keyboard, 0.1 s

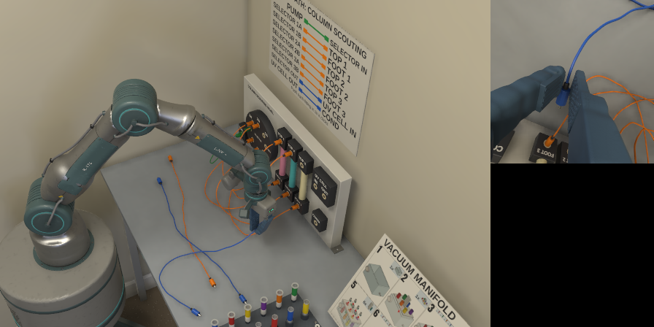R 33 1335 1143, 0 100 2, -69 -1 72, 11. Base. Camera 1451, 0 69 73, 100 0 0

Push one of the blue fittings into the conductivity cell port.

> d23 f5 w1 e3 l1 x9
